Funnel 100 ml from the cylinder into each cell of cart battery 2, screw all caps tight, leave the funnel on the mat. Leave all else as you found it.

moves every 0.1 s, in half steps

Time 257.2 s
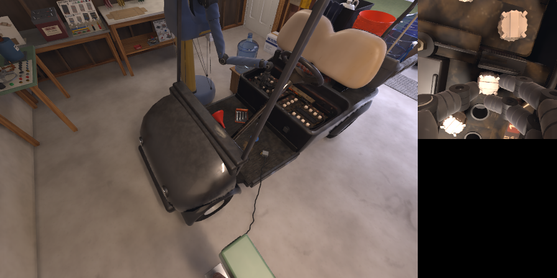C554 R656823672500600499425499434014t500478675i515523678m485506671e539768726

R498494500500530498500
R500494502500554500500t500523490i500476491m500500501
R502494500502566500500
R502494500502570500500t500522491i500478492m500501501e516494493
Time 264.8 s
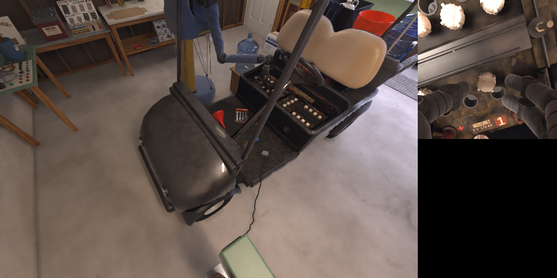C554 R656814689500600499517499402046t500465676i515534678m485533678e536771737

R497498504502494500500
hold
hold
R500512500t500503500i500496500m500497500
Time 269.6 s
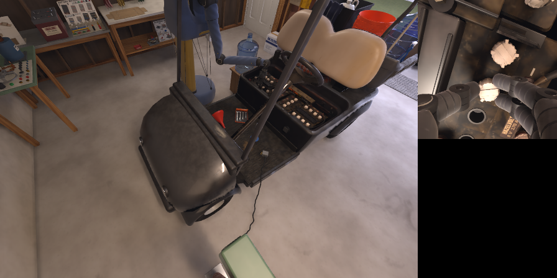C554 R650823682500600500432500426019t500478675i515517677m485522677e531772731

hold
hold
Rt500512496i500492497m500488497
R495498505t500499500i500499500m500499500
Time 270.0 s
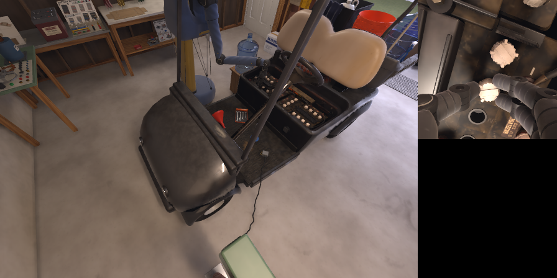C554 R651823682500600500432500427019t500478676i515517677m485523677e531772730

R495496505t500498500i500501500m500501500
Rt500498500i500503500m500502500
R495496505t500497500i500504500m500503500
R495494505t500492500i500513500m500508500
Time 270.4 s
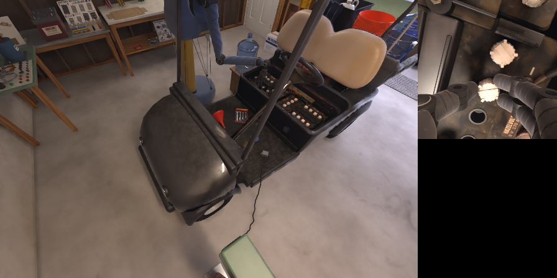C554 R651822682500600500431500427024t500475676i515518677m485525678e531772730

R495494505t500490500i500518500m500512500
R497492504i500518500m500507500
R498482502i500508500
R496470501500496500500i500501500m500499500
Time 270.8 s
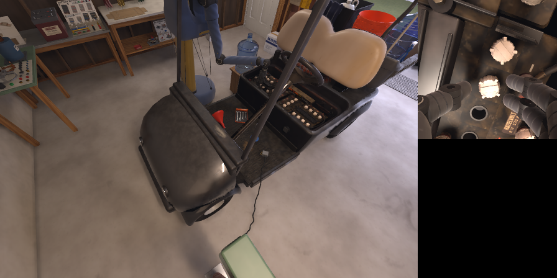C554 R650820683500600500431500428047t500466676i515537678m485534678e531772730

R479468502500474500500i500497500
R460470505500448500500
R446480508500428500500
R439488509500414500500
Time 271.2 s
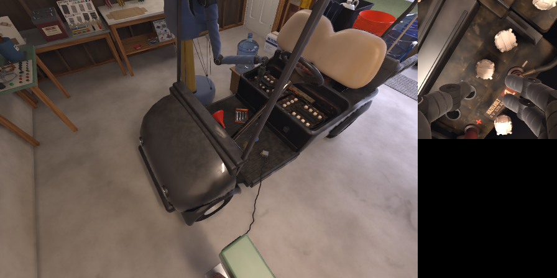C554 R643815684500600500461500408046t500465676i515534678m485534678e524773732

R435494510500410500500
R435496510500412500500
R437496508500416502500
R444496508500422502500
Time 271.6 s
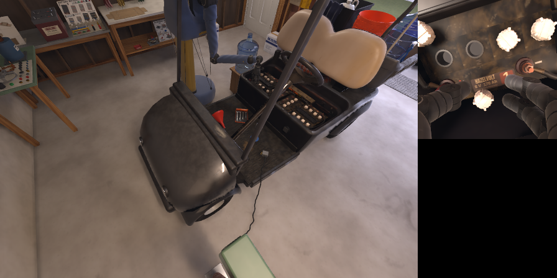C554 R629814686501600500528499404046t500465676i515534678m485534678e514776744

R456498506500440500500
R471498505500460500500
R484498501500478502500
hold
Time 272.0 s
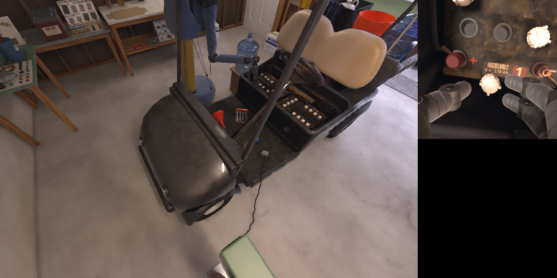C554 R622814687501600500559499419046t500465676i515534678m485534678e510777750

hold
hold
R500508500
R502520498
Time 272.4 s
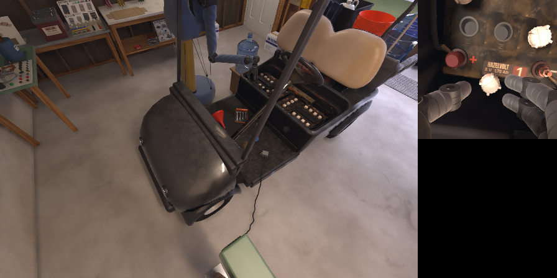C554 R622815687500600500559500419046t500465676i515534678m485534678e510777749

R500524498
R498520498
R498510500
hold
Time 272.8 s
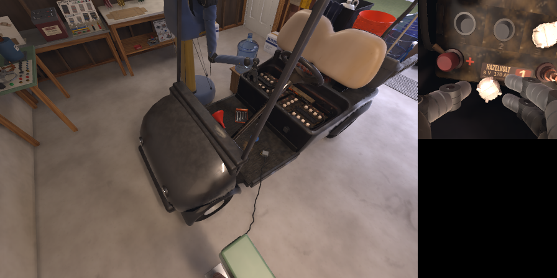C554 R622820686500600500559500419046t500465676i515534678m485534678e510777749

R500498502
hold
hold
R498496500
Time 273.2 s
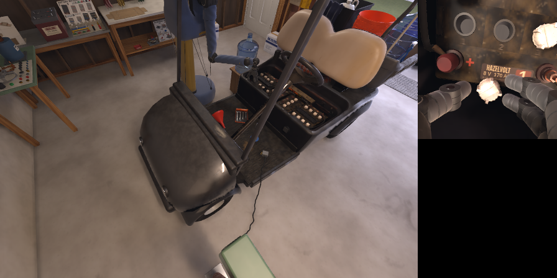C554 R622820686500600500559500419046t500465676i515534678m485534678e510777749

Rt500507500i500493500m500492500
Rt500511500i500489500m500488500
Rt500511500i500489500m500488500
Rt500511500i500489500m500489500
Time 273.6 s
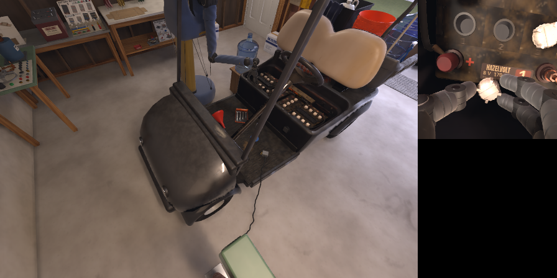C554 R622820686500600500559500419027t500474676i515525678m485524678e510777749

Rt500502500i500499500m500498500
Rt500509497i500495498m500492497
Rt500517492i500490495m500485493
Rt500521490i500486494m500482492
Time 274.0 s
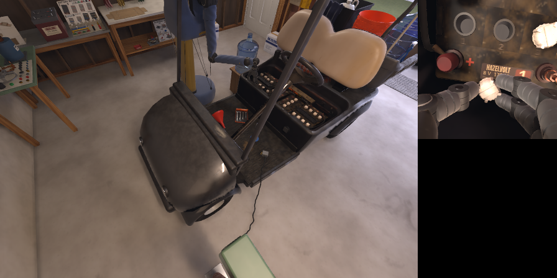C554 R622820686500600500559500419021t500477676i515520677m485523678e510777749

Rm500482493
Rt500516494i500490497m500483494
Rm500483495
hold
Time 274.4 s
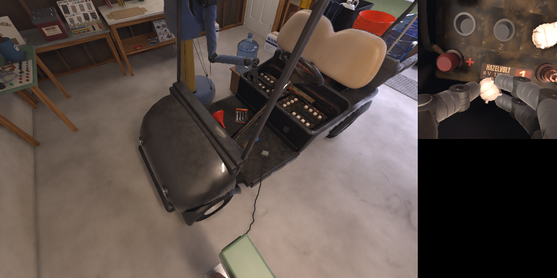C554 R622820686500600500559500419020t500478675i515520676m485523678e510777749

R504492503500494500500
R511484506500484500500
R526480513500464500500
R547484521500438500500
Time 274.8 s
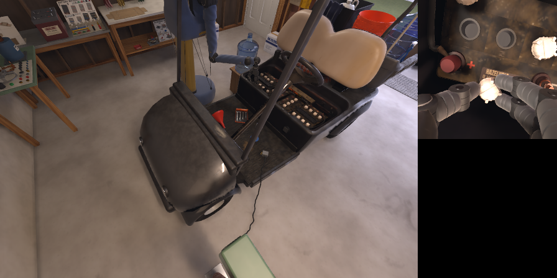C554 R625818688500600500570500429020t500478675i515520676m485523678e513777750

R560492528500422500500t500517494i500489497m500482494
R562496528502418500500t500520492i500487496m500480492
R550500524502430498500t500522491i500485495m500478492
R535502517500450498500t500524489i500484494m500477491
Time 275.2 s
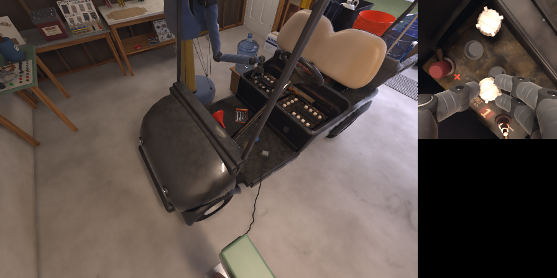C554 R638818693500600500598500480020t500478675i515519677m485522678e525775752

R520500510500470498500
R507498503
Rt500521491i500486495m500479492
Rt500516494i500491497m500483494
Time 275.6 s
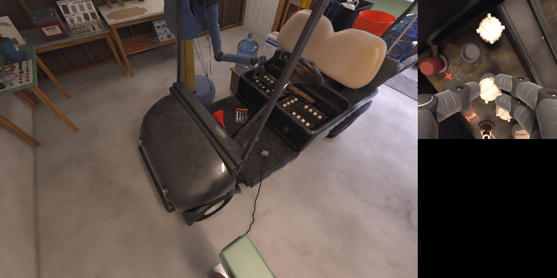C554 R641819694500600500600500493019t500479675i515519677m485522678e527774752

hold
R499498504
R499502506498500500500
R499508504
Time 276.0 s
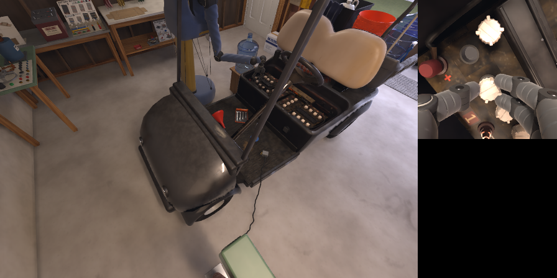C554 R642819695500600500600500493020t500478676i515519677m485522678e527775752

R498512502
R496512501
R498512500
R498508500500516500500
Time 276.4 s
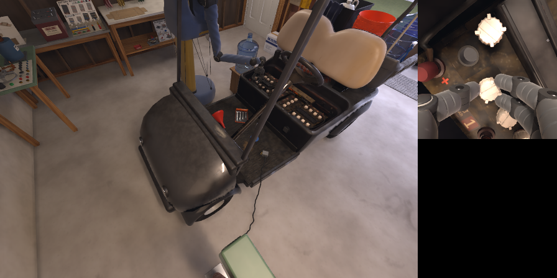C554 R641822695500600500600500493020t500478676i515519677m485522678e526775751

R500500502500546500500t500518493i500490497m500482493
R500500502500566500500t500520491i500489496m500480492
R500500502500570500500t500523490i500487495m500478492
R499500504500570500500t500524489i500486495m500477491e496500487
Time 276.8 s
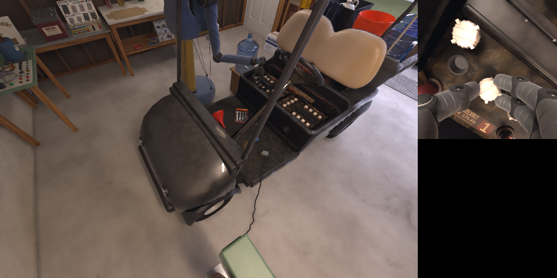C554 R642823695500600500588500452019t500478676i515519676m485522678e523775747

R499498504500572498500
R500498502500572498500
R500498502502572500500
R500498502502572500500
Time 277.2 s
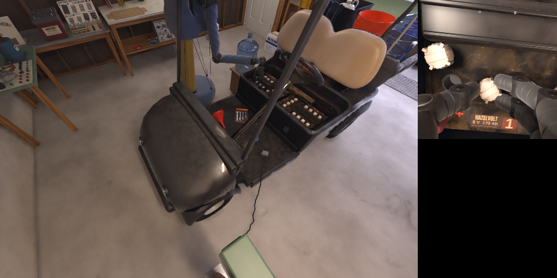C554 R642823695500600500549500413019t500479675i515519677m485522678e522775744

R500498502500570500500
R500498502500570500500
R500498502500572500500
R500498502500572500500
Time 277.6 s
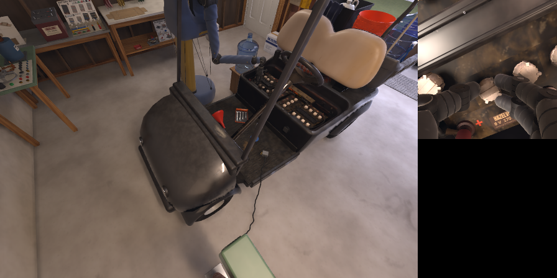C554 R643823695500600499497499400019t500479675i515519677m485522678e521775738

R500498502502572500500
R500498502502556500500
R497498504500528500500
Ri500489496m500473490
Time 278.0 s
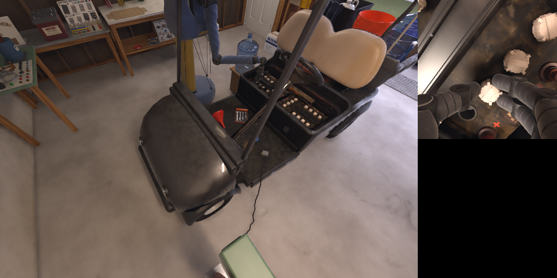C554 R644823695500600499461499408018t500479675i515516676m485524678e521774734

R493498505
hold
Rt500512496i500495498m500486496
R493496505t500501500i500500499m500499500
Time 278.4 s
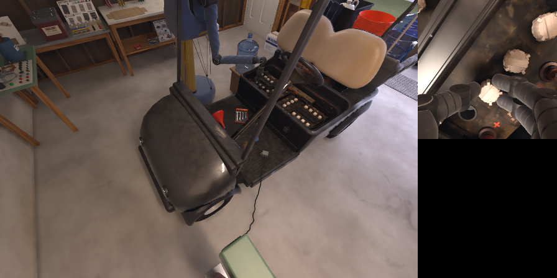C554 R644823695500600499461499408019t500479675i515516676m485524678e521774734

Rt500499500i500502500m500501500
R493494505t500497500i500503500m500502500
Rt500496500i500504500m500503500
R493494505t500491500i500512500m500507499
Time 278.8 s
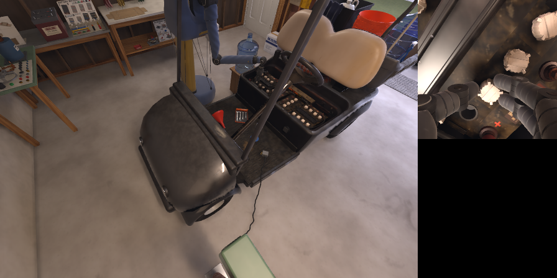C554 R644822695500600499460500408025t500476676i515518677m485528679e521774734

R493492503t500490500i500517500m500509499
Rt500492501i500517501m500505500
R498486502i500508501m500501500
R500474502i500501501
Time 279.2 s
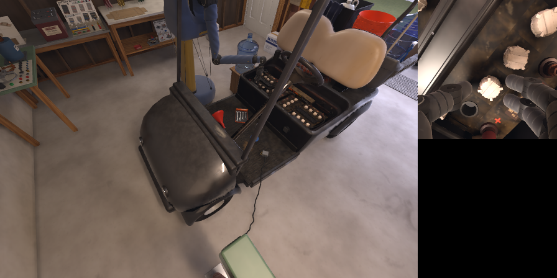C554 R643821696500600500459500409047t500466676i515536678m485535678e521774734

R516466499500484500500t500499500
R545468498500456500500
R572476497500430500500
R586484498500414500500
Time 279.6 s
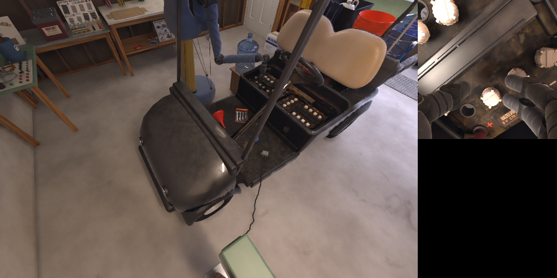C554 R652815695500600499490499401046t500465676i515534678m485534678e530772733

R592488499500408500500
R594490497500406498500
R592492497500408498500
R588494498500412498500
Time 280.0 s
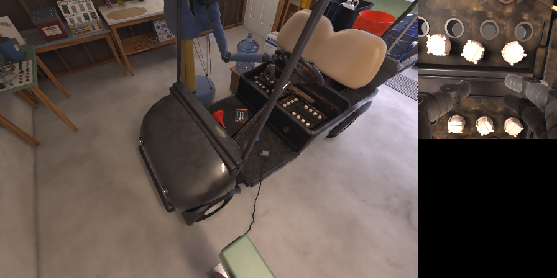C554 R673814695499600499558500418046t500465676i515534678m485534678e550766735

R574494498500426498500
R555494500500446498500
R533496500501468496500
R510496500501488496500
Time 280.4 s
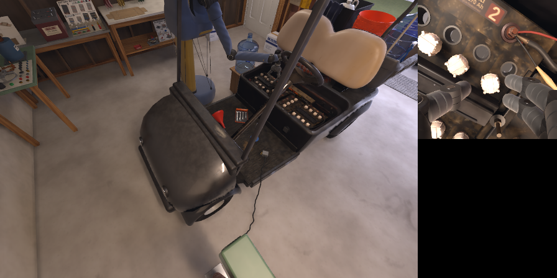C554 R686814694499600500587500450046t500465676i515534678m485534678e563760734

R498496500500498498500
hold
hold
R496512497500500500500t500505500i500495500m500495500
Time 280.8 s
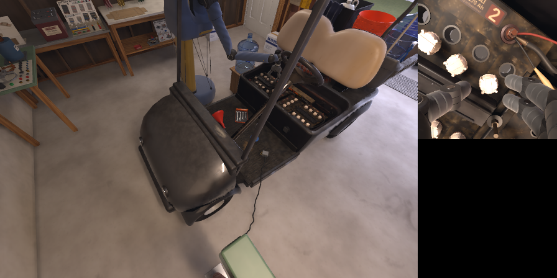C554 R686814694500600500587500451046t500465676i515534678m485534678e563760735

R495526495
R496526497m500495500
R498514500t500504500i500495500m500495500
R498504502t500504500i500495500m500495500
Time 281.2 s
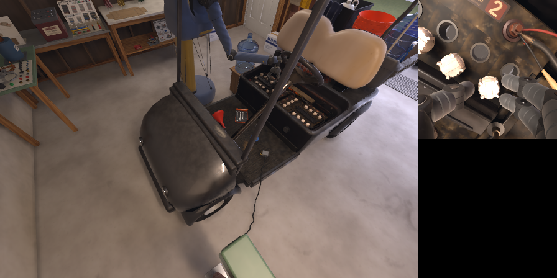C554 R686820693500600500587500451035t500470676i515529678m485528678e562761734

Rt500504500m500495500
Rt500504500i500495500m500495500
Rt500504500i500495500m500495500
Rt500504500m500495500
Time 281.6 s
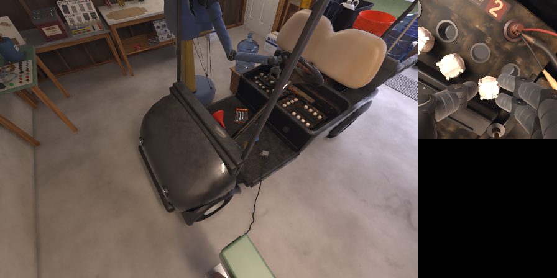C554 R686820694500600500587500451025t500475676i515523678m485523678e562761734

R500496500t500499500i500499500m500495500
R502488500500506500500t500509497i500494498m500493498
R508480501500518500500t500519493i500486495m500487495
R520482502500540500500t500528488i500480492m500481492
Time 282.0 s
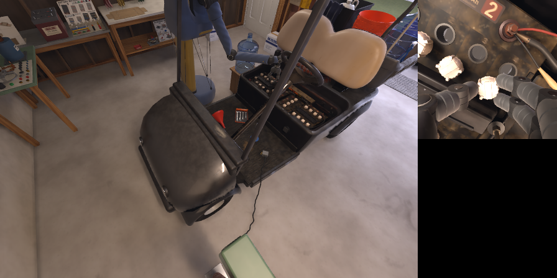C554 R687818694500600500584500446022t500477676i515521678m485520678e563760734

R528488501500560500500m500481492
R530494502500566500500i500480492m500479491
R530498504498564498500
R524498503498548498500
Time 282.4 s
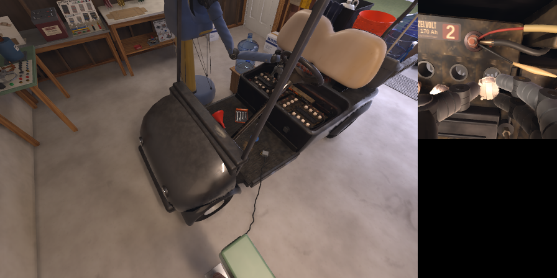C554 R694818694500600500549500413020t500478676i515521677m485520678e569756732

R514500503500530500500
R506498501500516500500
hold
R498496500
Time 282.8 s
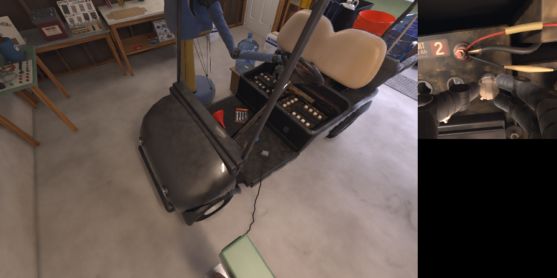C554 R696818694500600500536500407020t500478676i515521677m485520678e571755732

hold
hold
R498500502
R498504502
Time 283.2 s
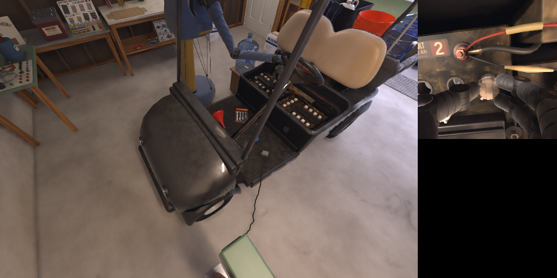C554 R696819694500600500536500407020t500478676i515521677m485520678e571755732

R498508500
R500510500
R498512502
R498510502498506498500
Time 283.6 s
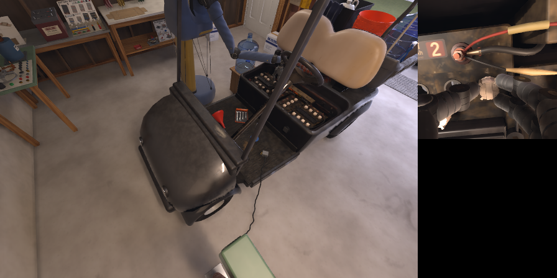C554 R696822694500600500536500407020t500478676i515521677m485520678e571755732

R500502500498532498500
R500500500500560500500
R500500500500572500500
R500500502500576500500
